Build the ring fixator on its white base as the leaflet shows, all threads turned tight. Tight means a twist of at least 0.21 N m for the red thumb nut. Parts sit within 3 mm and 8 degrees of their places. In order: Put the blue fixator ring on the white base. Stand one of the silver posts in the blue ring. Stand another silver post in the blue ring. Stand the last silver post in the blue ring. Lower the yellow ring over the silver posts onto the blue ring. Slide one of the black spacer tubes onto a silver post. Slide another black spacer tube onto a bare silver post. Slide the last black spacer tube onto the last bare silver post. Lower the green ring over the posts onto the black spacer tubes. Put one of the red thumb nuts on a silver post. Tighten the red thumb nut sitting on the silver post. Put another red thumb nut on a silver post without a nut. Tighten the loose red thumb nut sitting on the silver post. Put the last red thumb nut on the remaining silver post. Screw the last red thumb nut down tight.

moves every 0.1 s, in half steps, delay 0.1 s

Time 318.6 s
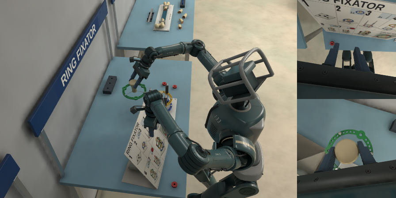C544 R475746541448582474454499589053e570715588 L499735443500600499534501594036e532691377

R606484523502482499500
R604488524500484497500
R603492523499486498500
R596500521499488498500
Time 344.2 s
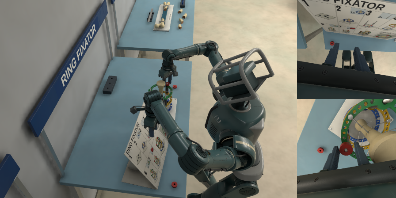C544 R522768564499600499452499412036e589725597 L499735443500600499534501594036e533691377

R499500498500378500500e500500500
R500500500500386500500
R500498500501428502500
R500500500500472500500
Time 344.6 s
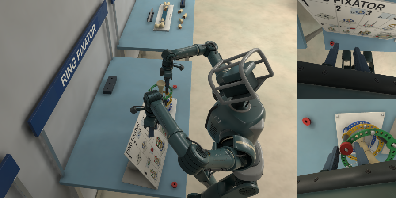C544 R522768564499600499522499402036e589726597 L499735443500600499534501594036e533691377

hold
hold
R500500500500552500464
R500500500500600500500
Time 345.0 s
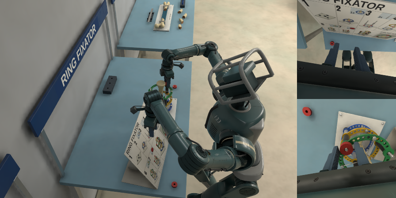C544 R522768564499600499524499403036e589726597 L499735443500600499534501594036e533691377

R500500500500620500500e502490499
R500500500500620500500
R500500500499622498500
R500500500497622500500
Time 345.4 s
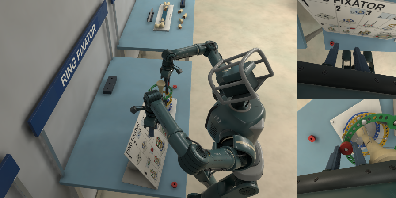C544 R522768564499600500441499419029e589725597 L499735443500600499534501594036e532691377

R500500500498622501500
R500500500498622501500e504492499
R499500498498622501500
R499500498498622501500
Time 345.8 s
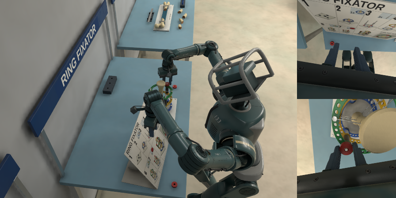C544 R522768564499600500400499495029e589724597 L499735443500600499534501594036e532691377

R499500498498622501500
R500500500498622501500e502494499
R500500500498622501500
R499500498498622501500
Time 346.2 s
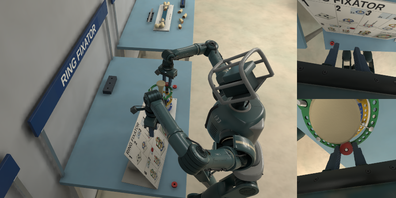C544 R522768564499600500443500582029e589723597 L499735443500600499534501594036e533691377

R497500500498620501500
R498500501497622500500e502492499
R500500500497622500500
R500500500500622500500
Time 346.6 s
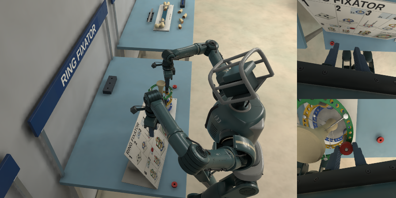C544 R522768564499600499516501599029e590722597 L499735443500600499534501594036e532691377

R500500500500622500500
R500500500497622500500e504492499
R500500500497622500500
R500500500498622501500
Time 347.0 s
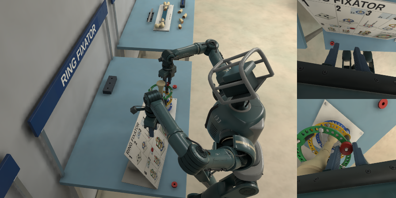C544 R522768564499600500587501550029e590721596 L499735443500600499534501594036e532691377

R498500501498622501500
R498500501498622501500e502494499
R498500501498622501500
R500500500498606501510
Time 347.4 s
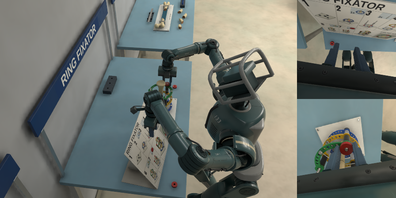C544 R522768564499600499589500454029e590720596 L499735443500600499534501594036e533691377

R500500500500524500508
R500500500500434500500e500500500
R500502500501388502500
R500500500501380502500
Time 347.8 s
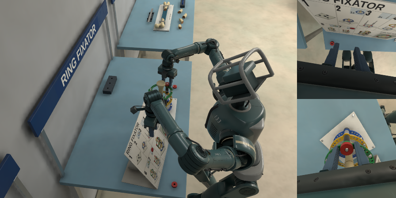C544 R522769564499600499597501476037e590721596 L499735443500600499534501594036e532691377

R500500500503380500500e500500500
R500500500502378499500
R500500500500378500500
R500500500500378500500
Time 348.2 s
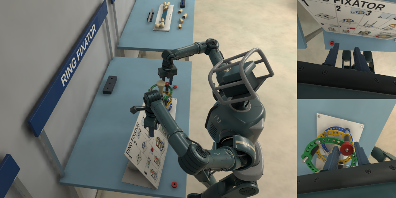C544 R522769564499600499580501560037e590721596 L499735443500600499534501594036e533691377

R500500500501378502500
R500500500501378502500e500500500
R500500500501380502500
R500500500503378500500
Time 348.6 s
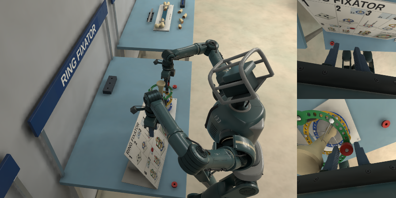C544 R522769564499600499515501599037e590722597 L499735443500600499534501594036e532691377

R500502500502378499500
R500500500500378500500e500502500
R500500500500380500500
R500500500501380502500
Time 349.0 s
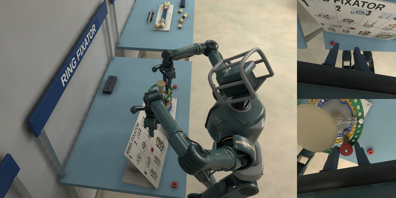C544 R522769564499600499425500566037e589723597 L499735443500600499534501594036e532691377

R500500500501380502500
R500500500503380500500e500500500
R500500500502378499500
R500500500502378499500
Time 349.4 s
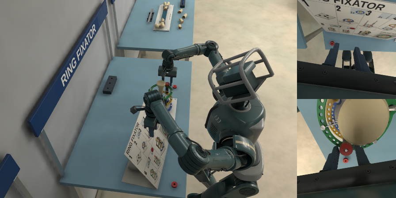C544 R522769564499600500400499495037e589724597 L499735443500600499534501594036e533691377

R500500500500378500500
R500500500500380500500e500500500
R500500500501380502500
R500500500501394502463
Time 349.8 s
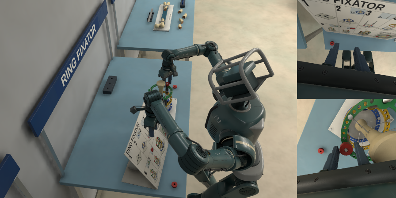C544 R522769564499600499441499419037e589725597 L499735443500600499534501594036e533691377

R501500502500474500500
R500500500499562498500
R500500500499608498500e502492499
R500500500500616500500
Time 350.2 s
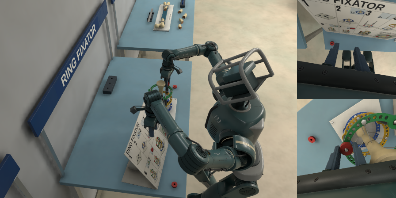C544 R522769564499600499441499419029e589725597 L499735443500600499534501594036e533691377

R500500500500616500500
R500500500498616501500
R499500498498616501500e502492499
R499500498497616500500
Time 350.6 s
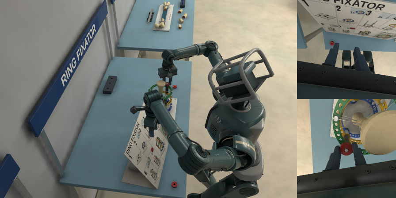C544 R522769564499600500400499501029e589724597 L499735443500600499534501594036e533691377

R499500498498616501500
R500500500498618501500
R498500501498618501500e506494500
R498500501498616501500
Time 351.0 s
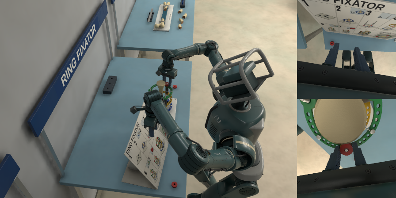C544 R522769564499600499435500576029e590723597 L499735443500600499534501594036e533691377

R500500500500616500500
R500500500500616500500
R498500501499616498500e499494498
R498500501497616500500
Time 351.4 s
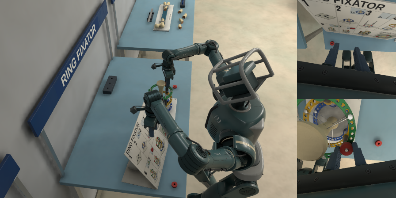C544 R522769564499600500503500600028e589723597 L499735443500600499534501594036e532691377

R499500498498616501500
R499500498500616500500e502492499
R498500501499618498500
R500500500497610500500
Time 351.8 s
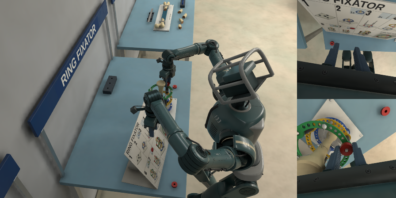C544 R522769564499600500576501565029e590721596 L499735443500600499534501594036e532691377

R499500498498572501500
R499500498500528500500
hold
hold
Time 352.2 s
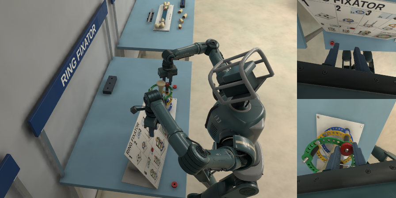C544 R522769564499600500596501527028e590722596 L499735443500600499534501594036e533691377

R499500498500534500500
R499500498500568500500e502492499
R499500498498584501500
R497500500498584501500
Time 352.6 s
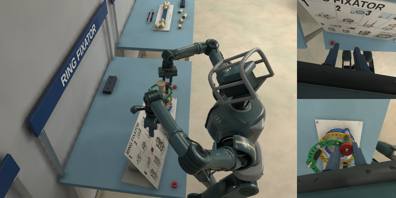C544 R522769564499600500600501497030e590721596 L499735443500600499534501594036e533691377

R497500500498584501500
R497500500500578500500
R498500501500550500500e502492499
R498500501500520500500
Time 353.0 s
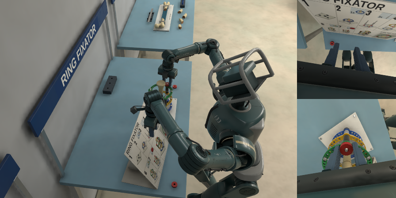C544 R522769563499600500583500444029e590720596 L499735443500600499534501594036e533691377

hold
hold
R498500501500518500500
R498500501500532500500
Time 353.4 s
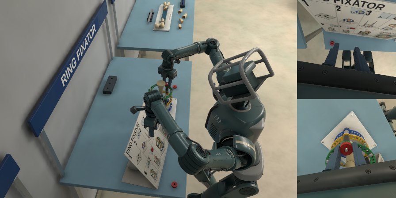C544 R522769564499600500580500440029e590720596 L499735443500600499534501594036e532691377

R498500501500524500500
hold
hold
R498500501500502500510
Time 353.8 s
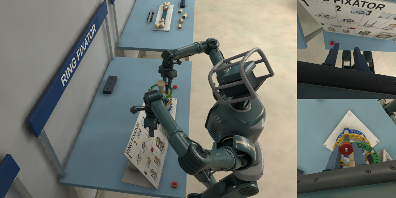C544 R522769563499600500571500430028e590720596 L499735443500600499534501594036e532691377

R498500501500502500509
hold
hold
R501498502
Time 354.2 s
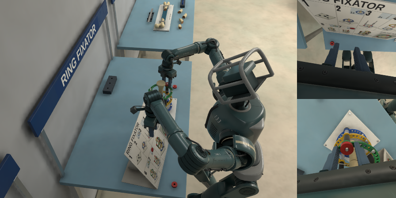C544 R521769564499600500570500429037e590720596 L499735443500600499534501594036e532691377

R501486502
R501470502
R504460505
R507460515500498500512
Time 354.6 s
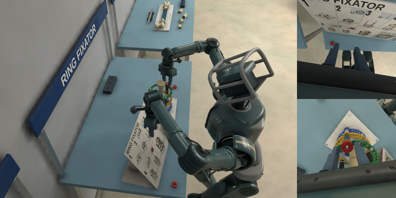C544 R522763564499600500570500429037e590718596 L499735443500600499534501594036e532691377

R514480532503492497500
R522504547508486494500
R530536564512480490500
R534558574514474488500
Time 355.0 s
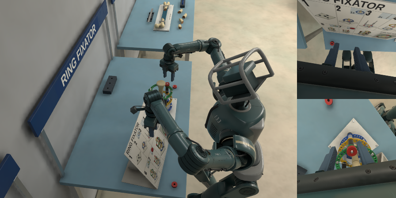C544 R526764574503600505577501436049e594721597 L499735443500600499534501594036e532691377

R535572578515470487500
R533576577518470487500
R534580574519470489500
R531580571518470490500
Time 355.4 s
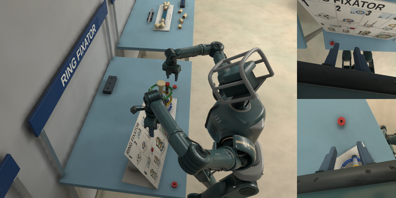C544 R533780590509598518589500454049e601730599 L499735443500600499534501594036e532691377

R527582566518472493500
R522578557516474494500
R515560537515480496500
R507540518510486497500
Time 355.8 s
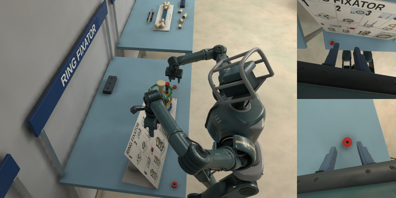C544 R538795602509595531596500472049e606735600 L499735443500600499534501594036e532691377

R502520506
hold
R500500500
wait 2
R499508498
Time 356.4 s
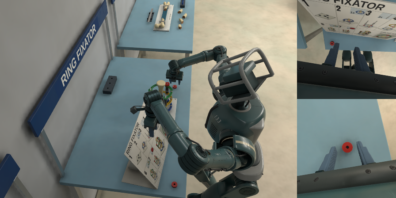C544 R538798603509594533597500474049e606736600 L499735443500600499534501594036e532691377

R499518498
R499530498
R497536497501500502490
R499530498
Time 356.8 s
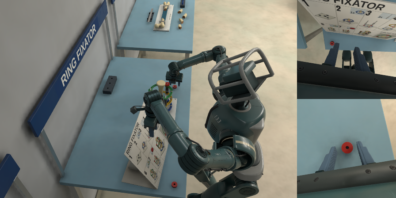C544 R538804602509594533597500474043e605736600 L499735443500600499534501594036e532691377

R499520498
R500510500
hold
hold
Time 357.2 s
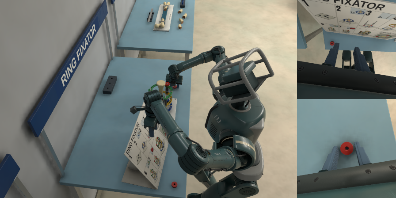C544 R538806602509594533597500474039e604736600 L499735443500600499534501594036e532691377

R500500500500500500461
hold
hold
hold
hold
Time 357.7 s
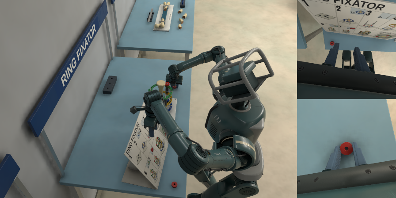C544 R538806602509594534597500474028e604736600 L499735443500600499534501594036e532691377

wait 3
R500484500
R499466498497498500500
R493438495497494500500
R485416492497486500500
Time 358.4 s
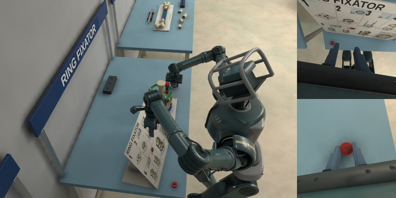C544 R538802602508594533597500475028e606736600 L499735443500600499534501594036e532691377

R469404485493468498500
R455408478490450498500
R439418468490442498500
R428428461492440499500
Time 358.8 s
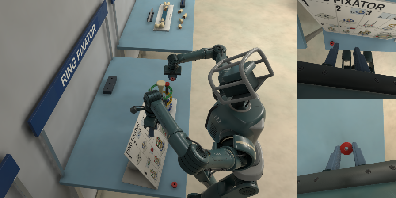C544 R530782598500596529600499503028e602732600 L499735443500600499534501594036e532691377

R419438454493440501500
R418444449496440501500
R423446440497440503500
R431446430498440504500
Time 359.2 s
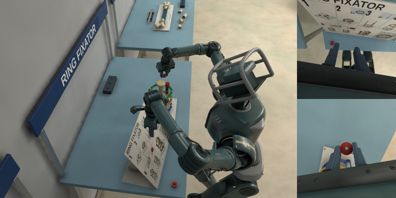C544 R513769588489597522589499545028e589724597 L499735443500600499534501594036e532691377

R441446424501440507500
R449446418501440507500
R456448411504442507500e463468479
R462454409505444506500e465468477
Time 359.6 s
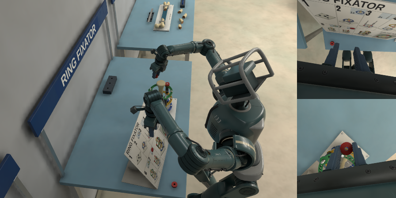C544 R501757571477596515561502579028e580718593 L499735443500600499534501594036e532691377

R468468419505450506500e470476481
R476484434504460507500
R485502458502472506500
R492514478503482503500
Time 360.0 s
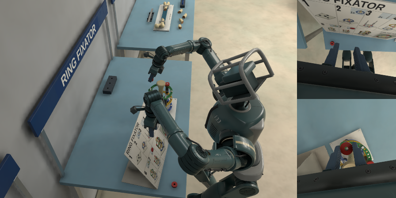C544 R495752555468594509531501595028e575714590 L499735443500600499534501594036e533691377

R496512493501492502500
hold
hold
hold
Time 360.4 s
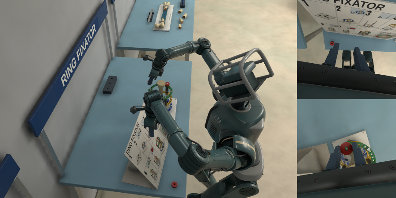C544 R495754553466594508526501597028e575715590 L499735443500600499534501594036e533691377

hold
hold
R500500503
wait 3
R502512499
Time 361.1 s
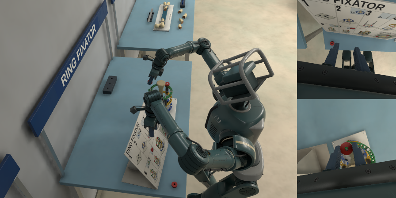C544 R495754553466594508526501597028e575715590 L499735443500600499534501594036e533691377

R502526499499500498500
R500540500
R500546500
R500540500
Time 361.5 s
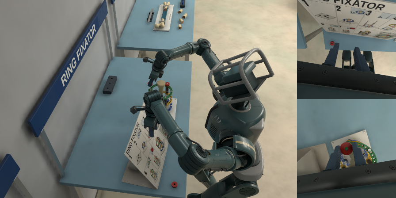C544 R495761553467594508526501597028e575718591 L499735443500600499534501594036e533691377

R500530500
R500522500
R500520500
hold
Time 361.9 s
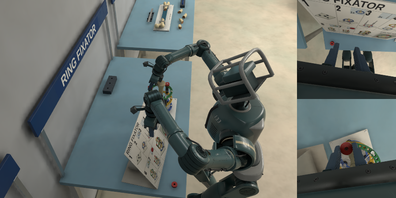C544 R495766553467594508526501597028e575720591 L499735443500600499534501594036e533691377

R500504500
hold
hold
R500504500500500500510
R500504500500500500509
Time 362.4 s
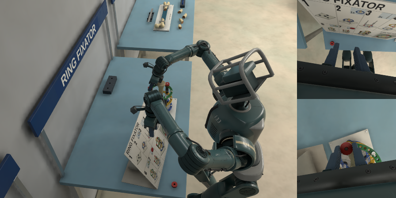C544 R495766553467594508526501597029e575720592 L499735443500600499534501594036e533691377

hold
hold
R502498499499500496500
R502500499497500487500
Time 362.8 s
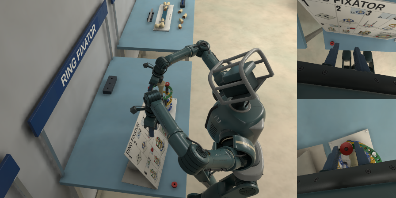C544 R495767553469595507526501597037e575720591 L499735443500600499534501594036e533691377

R500502500494500474500
R500502500490500461500
R502500499492500460500
R503500497494500468500e462488474
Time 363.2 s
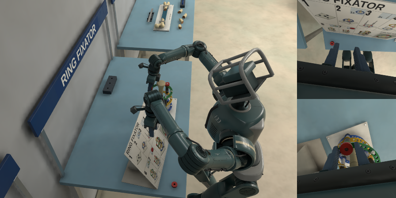C544 R495767553494600502526500597037e566719587 L499735443500600499534501594036e533691377

R502500499496474480500
R500500500498430491500
R500500500500400497500
R501500502501390502500
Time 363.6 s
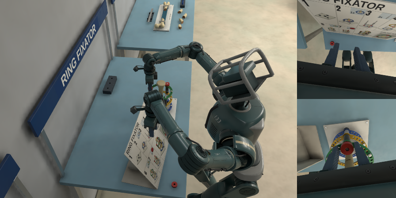C544 R495767553501600500484500599037e563719585 L499735443500600499534501594036e533691377

R500500500500388500500e501504502
R500500500500386500500
R500500500500386500500
R500500500500388500500
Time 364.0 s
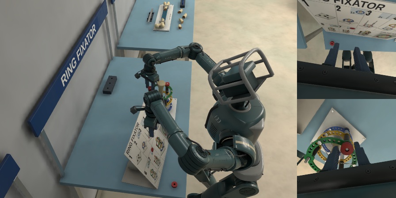C544 R495767553500600500411500545037e563720585 L499735443500600499534501594036e533691377

R498500501500388500500
R500500500500388500500e497502500
R500500500502388499500
R500500500502386499500
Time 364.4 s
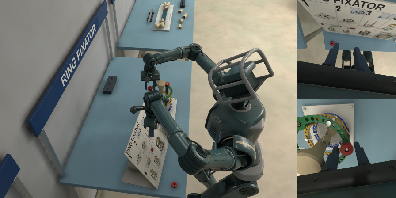C544 R495767553500600500403500475037e563722585 L499735443500600499534501594036e533691377

R500500500499386498500
R500500500499388498500
R500500500500388500500e500500500
R500500500500388500500
